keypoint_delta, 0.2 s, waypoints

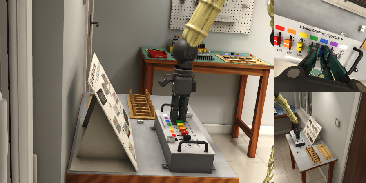R 175 437 1251, 0 100 0, -8 0 100, 13. Camera 517, 2 28 96, 100 -7 0

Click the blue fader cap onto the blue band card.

R500501502499501513501501487
